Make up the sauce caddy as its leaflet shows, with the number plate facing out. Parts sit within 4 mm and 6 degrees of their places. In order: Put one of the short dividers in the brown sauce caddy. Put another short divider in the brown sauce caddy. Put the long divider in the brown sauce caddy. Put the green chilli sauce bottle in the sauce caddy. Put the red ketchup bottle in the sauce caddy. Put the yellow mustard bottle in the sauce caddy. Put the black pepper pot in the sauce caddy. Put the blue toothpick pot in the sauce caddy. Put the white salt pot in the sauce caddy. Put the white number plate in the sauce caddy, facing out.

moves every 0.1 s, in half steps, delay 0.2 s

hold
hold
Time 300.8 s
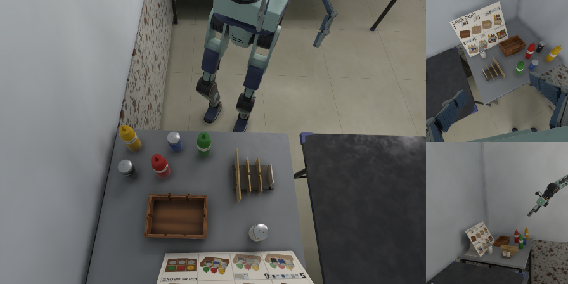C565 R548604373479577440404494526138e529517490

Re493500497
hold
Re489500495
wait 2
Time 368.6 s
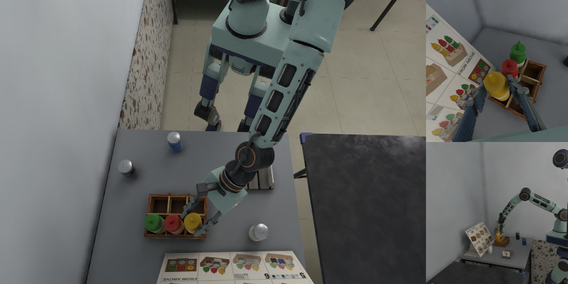C565 R489673270450576459437500577049e552563360

R500534500e508528488
R500526500
R500516500
hold
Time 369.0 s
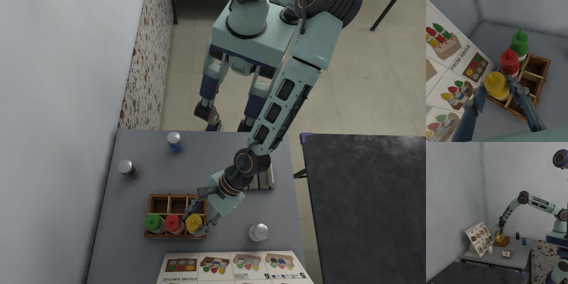C565 R489681270450576459437500577049e553568357

R501506503
hold
hold
R501504503
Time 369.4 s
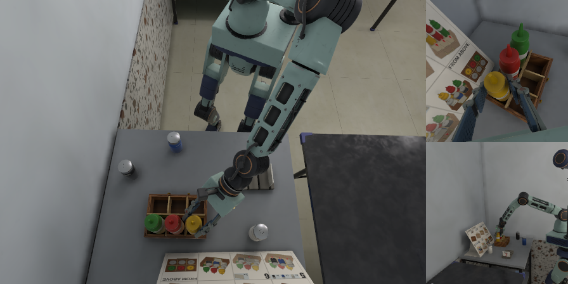C565 R489682270450576459436500577049e554570357

R501502503501500498510
hold
hold
hold
R500496500
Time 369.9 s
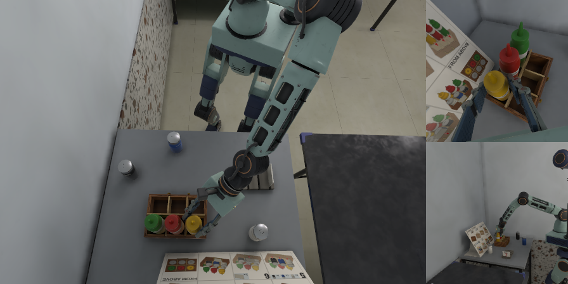C565 R489682270451576459436501577057e553569357

R505482504
R509464509
R515450516499498502500
R513448524499496502508
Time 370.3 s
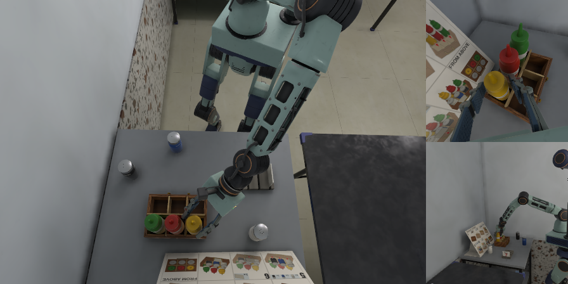C565 R490680271451577459436501577059e554566359

R502454549498494504500
R484464572499490502512
R462478582500492500500
R443492580503496499500
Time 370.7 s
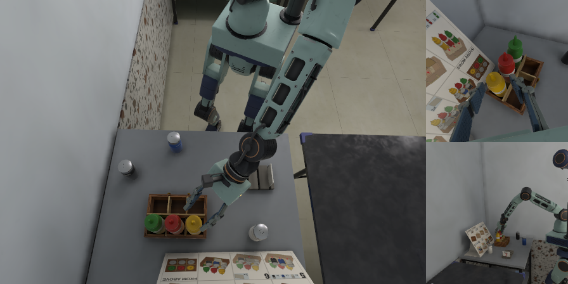C565 R492670276451575456434500575067e557558365

R431506574503498499500
R426510569500498500500
R423512566500496500500
R423514561501496503500e466506482
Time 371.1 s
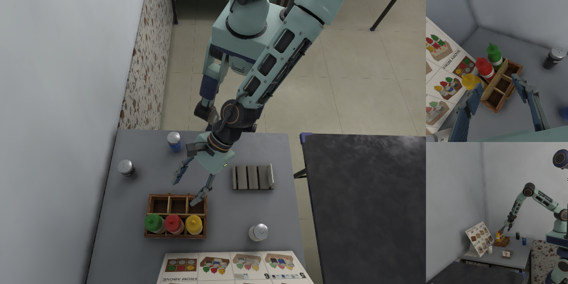C565 R479668295453576454430501572071e555551369

R417518561499496502500e463516474
R417518556497496501500e463526470
R417520556498496504500e457532469
R418520553497496505500e451534468
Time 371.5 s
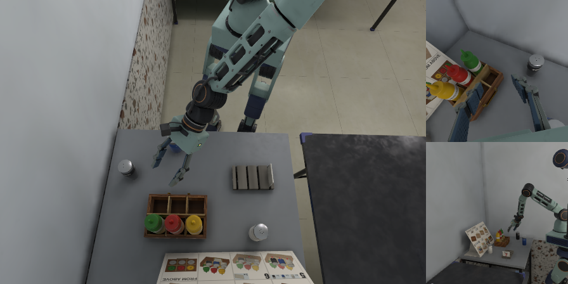C565 R464670307454575452428500570071e550553366

R419520551496494505500e443540465
R421520547497494503500e440542468
R439518538497496503500e449536477
R457512526e463526485
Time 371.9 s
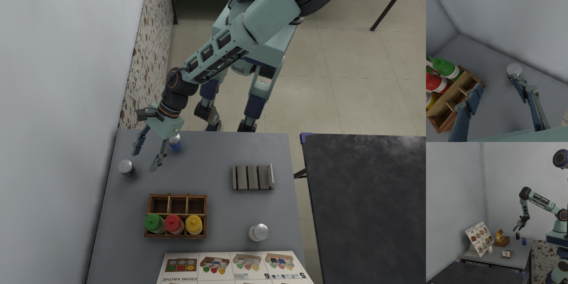C565 R444675320454572448425500566071e535563357

R477504516e479514493
Re494504499
R500500500
hold
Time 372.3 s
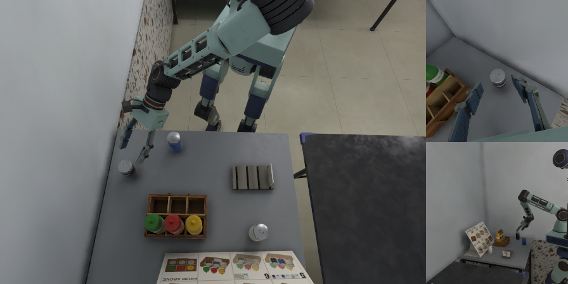C565 R436678325454571446424500565071e530566355

R499502497
R493510492
R485520484
R480528477
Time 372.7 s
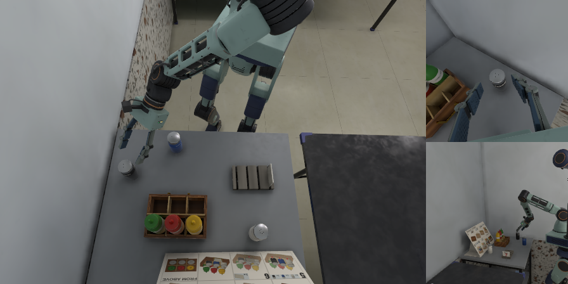C565 R436678325454571447424500565071e530566355

R481528474
R480528476
R481526478
R485522484
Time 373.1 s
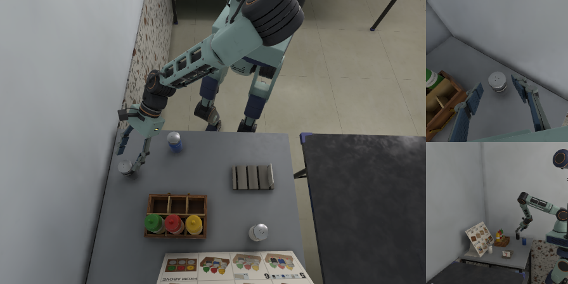C565 R432683321454571447424500565071e527572353

R490514489
hold
hold
R500500500499498502470
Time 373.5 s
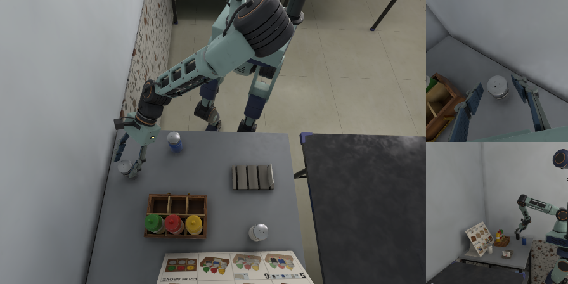C565 R429688317454571447424500565071e524577351

hold
R500500500500500500500
hold
hold
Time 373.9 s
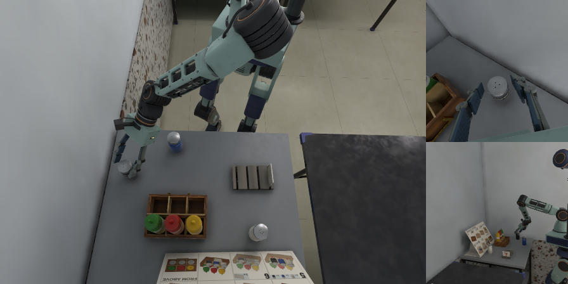C565 R429688317454571446424500565056e524577351

hold
hold
R500500500500500500493
hold
hold
R500500500500500500504
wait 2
R501480498
R504458495
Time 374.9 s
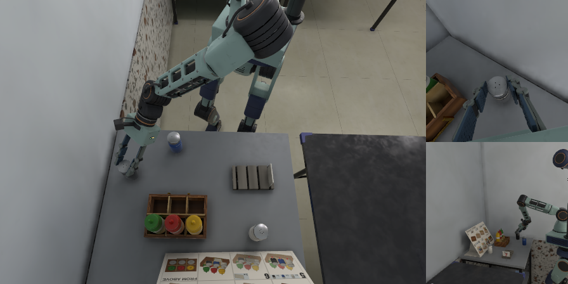C565 R429688317454571446424500565047e524577351

R522440481
R540436466
R554436450
R561440444499502502500
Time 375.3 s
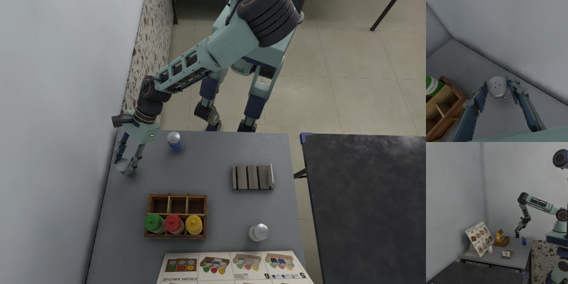C565 R430680315454571446424500565047e526570354

R565448440
R569458437
R570468433
R567480436497498501500
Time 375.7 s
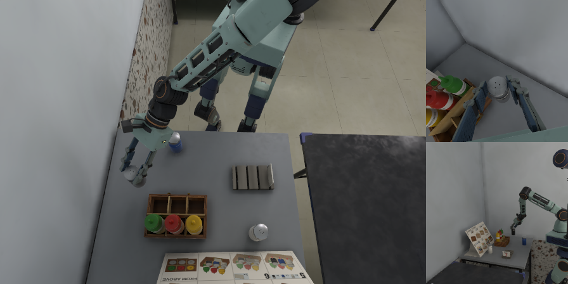C565 R445666302453570447425499566047e539556362

R552498449
R536510466
R516510483
hold
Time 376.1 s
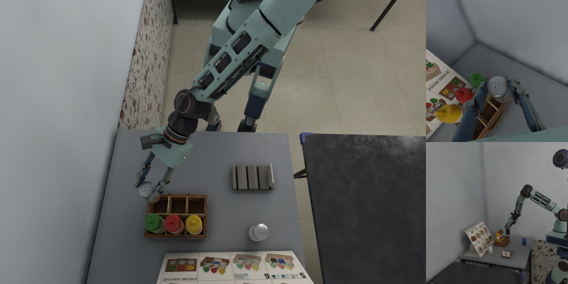C565 R458664289453570446424500565047e546556363

hold
hold
R499502493501500498500
R497506488502500496500
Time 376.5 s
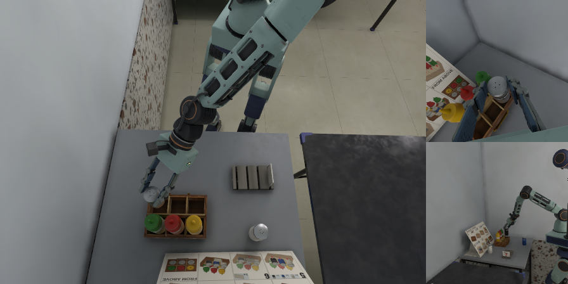C565 R459665288453570446424500565047e546557362

R495512487
R496516494499500497500
R502524496
R500530500500500500500
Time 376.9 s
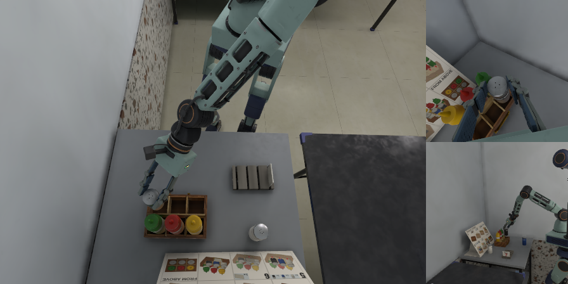C565 R458667286454571446424501565047e543557361

R500536500
R500542500
R500544500
R500542500
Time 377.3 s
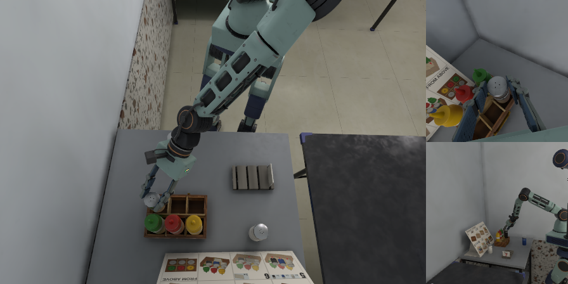C565 R458673286455571446424501565047e544562358

R500540500
R500536500
R502528501
R501518503
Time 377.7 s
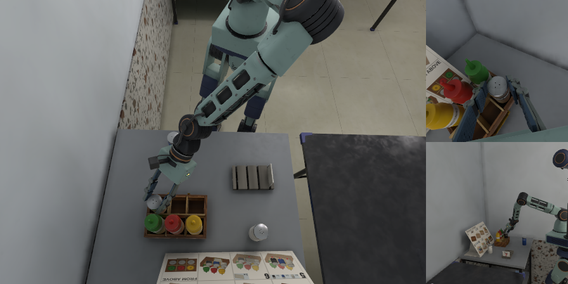C565 R458683286455571446424501565047e547574353

R500508500
hold
hold
R499504502
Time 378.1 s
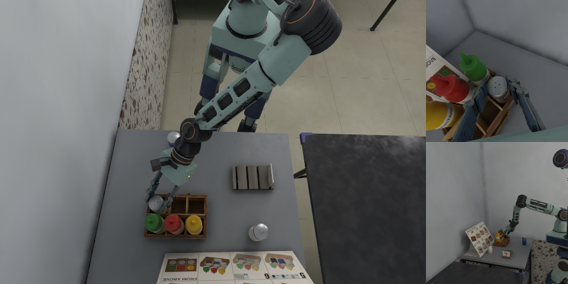C565 R458686286454571446424501565047e548576352

R499502502501500498510
hold
hold
hold
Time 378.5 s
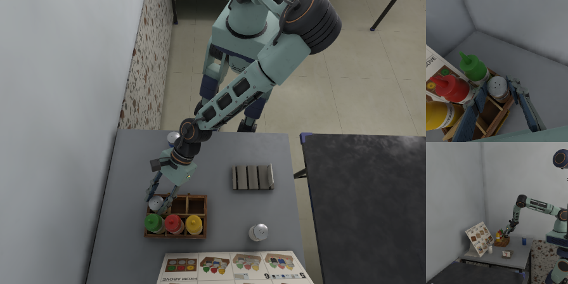C565 R458686286455571446424501565051e547576353

R502496501
R505482504
R510464511
R515452520
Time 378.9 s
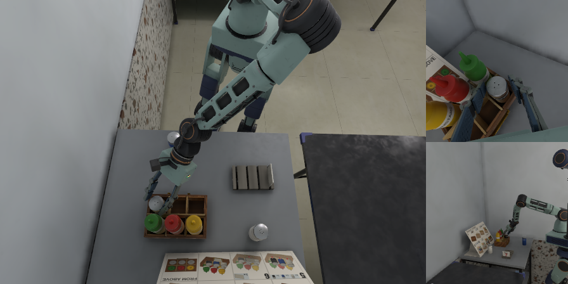C565 R459685286455571446424501565057e547574353

R519452531499504502503
R525462556499510502500
R532474579499516502508
R535482591499522502500
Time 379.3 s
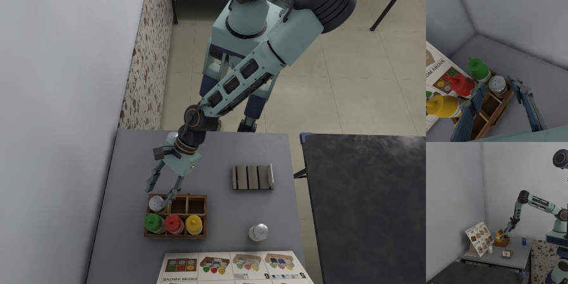C565 R463675294453571447426501567060e553565359

R538488595502526501506
R537494596503530499500
R534500597503534499500
R534506599503534497500
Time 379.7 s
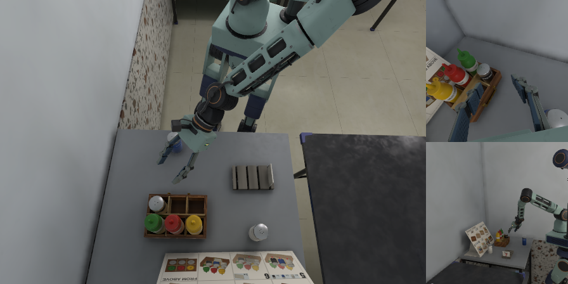C565 R470672311445570455437501578071e566562365

R530510597503534497500
R525518598503534499500
R520522591502532501500
R510524573501526503500
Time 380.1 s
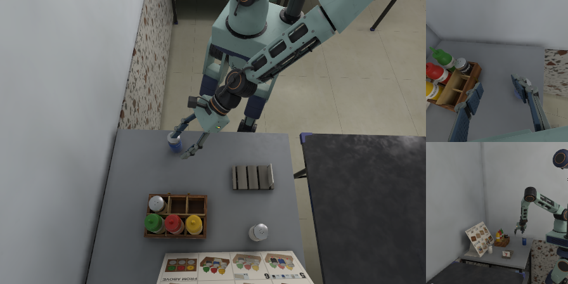C565 R478674335436572472461501592071e581561376

R502520549501516503500
R499514526
R498506508502502501500
R499500502
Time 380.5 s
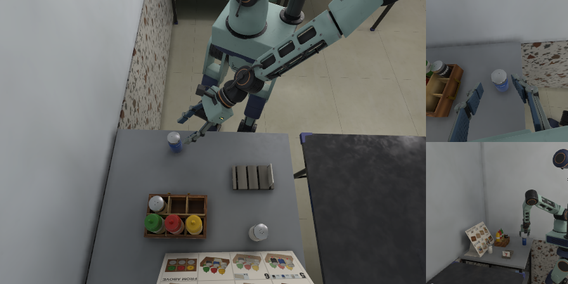C565 R479678346432571480473500596071e587566377

hold
R499502497
R491512496
R481522493
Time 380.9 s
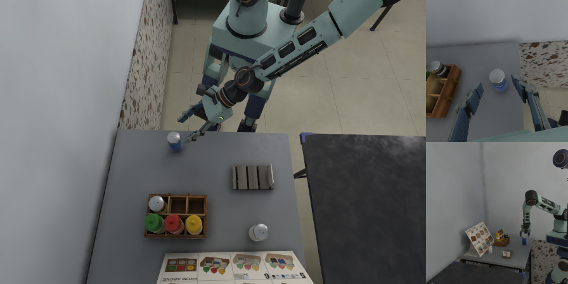C565 R479678346432571481473500596071e587566377

R473526492
R469528490
R469530490
R471528491
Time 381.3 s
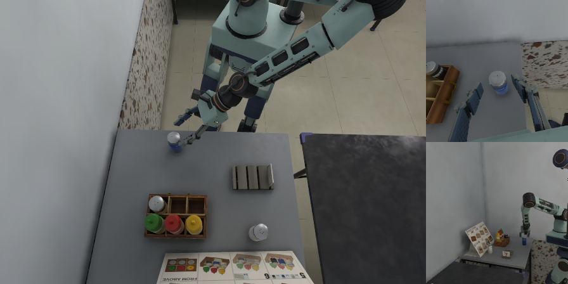C565 R474683345432571481473500596071e583572371

R478520494498500499500
R486514498
R492506498
hold
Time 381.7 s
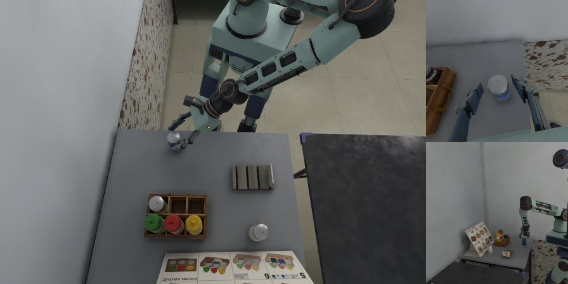C565 R469688343432571481473500596071e580577366

R500500500
R500500500500500500470
hold
R500500500
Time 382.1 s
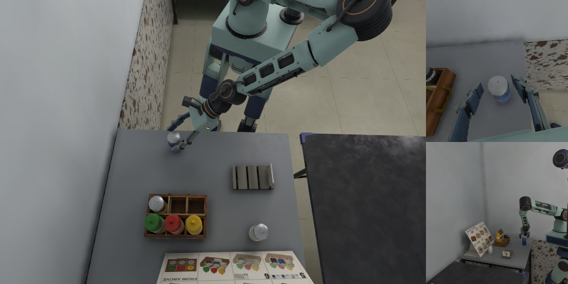C565 R468688343432571481473500596069e579578365

hold
hold
hold
R500500500500500500493
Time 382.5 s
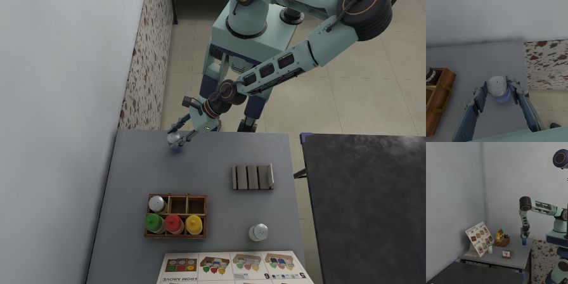C565 R468688343432571481473500596047e579578365

R500500500500500500504
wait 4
R501480498
R501460489
R504450462500496500500
R507448433500492500500
R510450416500486500500
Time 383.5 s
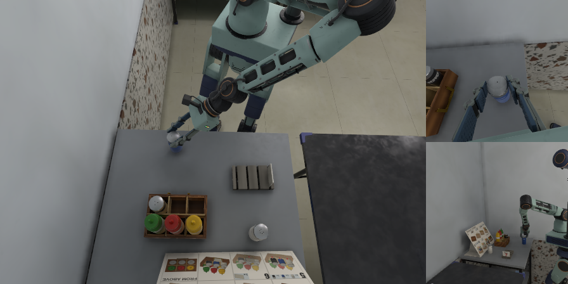C565 R468683341432571481473500596047e577570368

R509450409500480500500
R510452408498476499500
R512456402497472501500
R512462402497470501500
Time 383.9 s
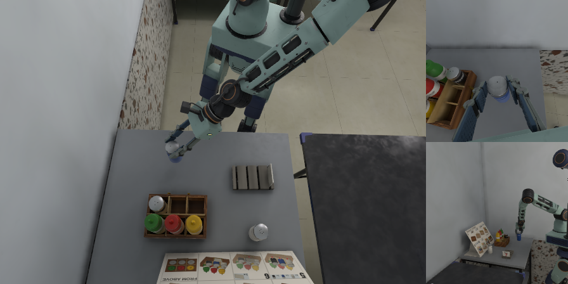C565 R470673326434571475464500593047e573562370

R513466400498468499500
R515476401498466499500
R515486406498466499500
R515502423498476499500
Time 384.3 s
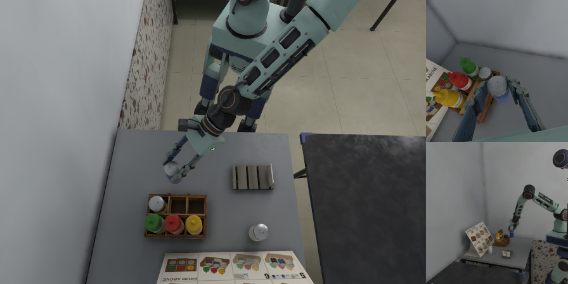C565 R473664302443571459442500582047e563554370

R510512450498486499500
R507510475
R503504493
hold
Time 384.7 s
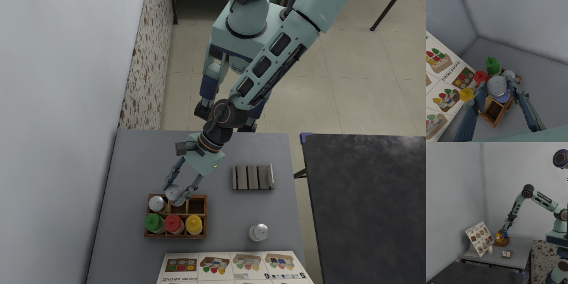C565 R475665287450571450430501572047e558555367

hold
R495504496
R491508491
R491514491502500501500
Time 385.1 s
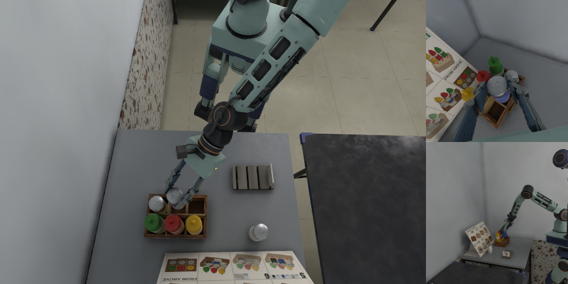C565 R476665287450571450430501571047e558556367

R495518496
R498524499
R498530499e509528484
R500536500e510534483
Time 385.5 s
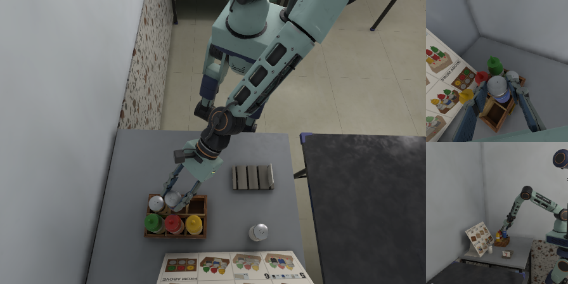C565 R474668286450571451430500572047e557559363

R500542500e510538483
R500544500e511542481
R501542498e510540483
R502540501e509540484
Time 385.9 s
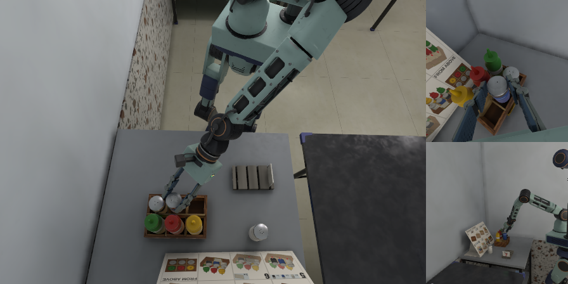C565 R474677286450571451430500572047e559568360

R502538501e508536488
R500528500e504526491
R500518500e505520494
R500508500e502508496
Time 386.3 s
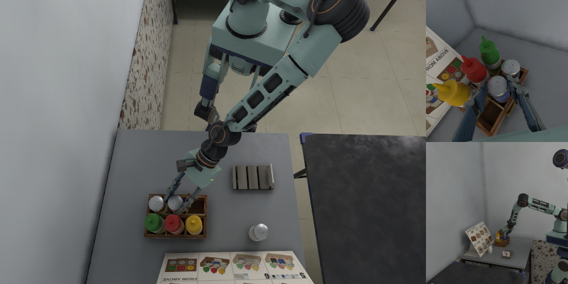C565 R474685285450571451430500571047e561574357

R502506501e498502499
R502506501500500500500e496502498
hold
hold
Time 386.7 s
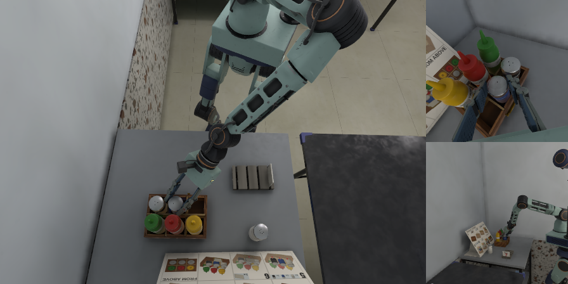C565 R474686285449571450430500571047e561576357

R500504500
R500502500500500500510
hold
hold
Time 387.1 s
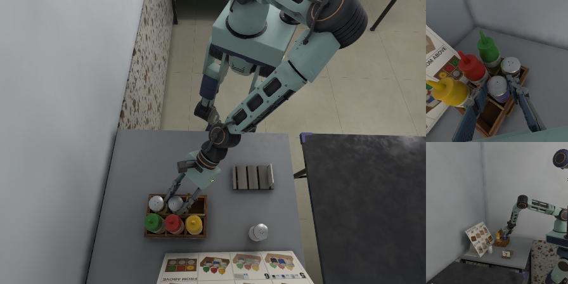C565 R474686285449570450430500571047e561576357

hold
R502496501
R506480505
R513464510
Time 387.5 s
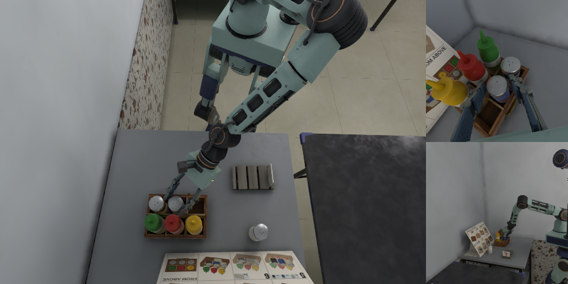C565 R474687286449570450430500572057e562576357

R519452515503500499500
R527450517503498497504
R553454520504496495500
R579462519507494494509
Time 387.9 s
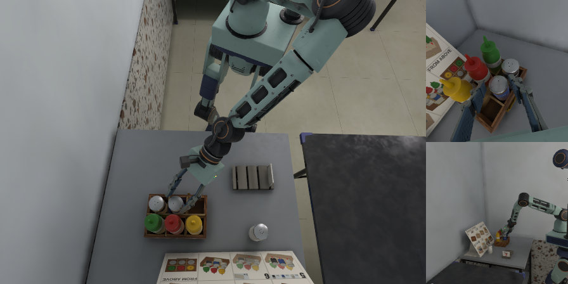C565 R477678288450571451430500571057e563566362

R597472514503492497500
R601484505498492504505
R601496496495490506500
R601502487492488507500
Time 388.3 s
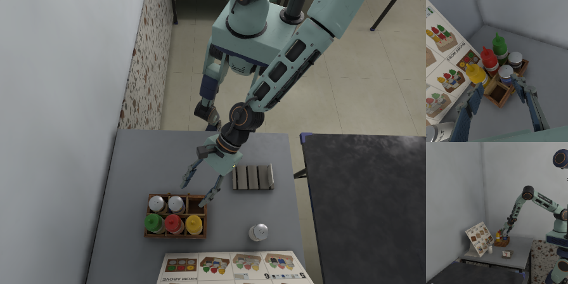C565 R494671291454573450426500568069e573558372

R599508482490488507500
R599512475490486507500
R596516469493484506500
R596520465494484504500
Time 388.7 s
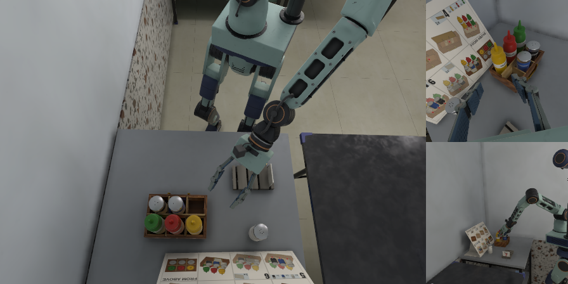C565 R517672288455568441421500561071e591567381

R593522461497484503500
R584522462499484502500
R565518468500486500500
R548514476500490500500
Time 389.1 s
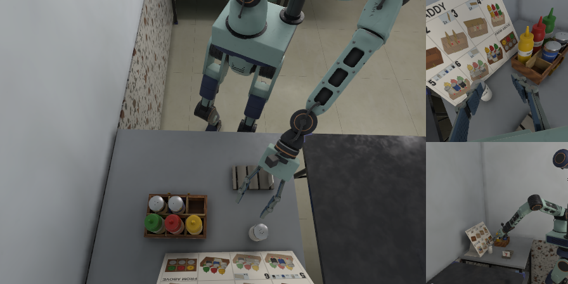C565 R537676280461564434414500551071e599576385

R524506487500494500500
hold
hold
hold
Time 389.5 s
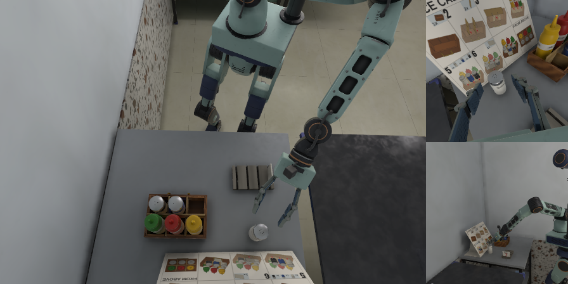C565 R546678276464564432411499546071e600578385

R497510488
R494520475
R489526471
R489526471
